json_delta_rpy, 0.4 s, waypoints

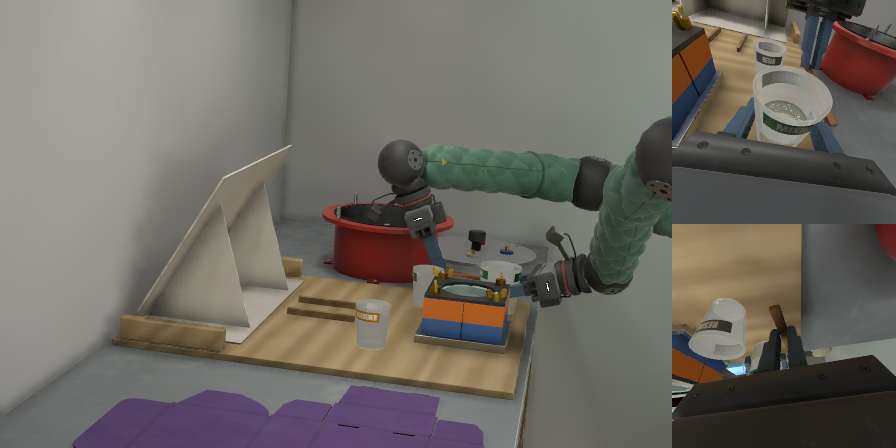R 684 -541 73, -40 13 -91, -31 -95 0, 11. L 600 -449 50, 82 -47 -32, -50 -87 0, 67. Base. Camera 1301 1446 576, -20 -96 -21, -98 19 7

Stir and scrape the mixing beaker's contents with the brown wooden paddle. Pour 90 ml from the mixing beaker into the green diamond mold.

{"right": {"position": {"x": -0.6, "y": -0.7, "z": -39.9}, "rotation": {"roll": -0.1, "pitch": -0.1, "yaw": 0.1}, "grip": 0.00}, "left": {"position": {"x": 0.2, "y": 0.2, "z": 0.3}, "rotation": {"roll": 0.0, "pitch": 0.4, "yaw": 0.0}, "grip": 0.58}, "base": {"forward": -0.1, "left": 0.0, "turn_left": 0.0}}
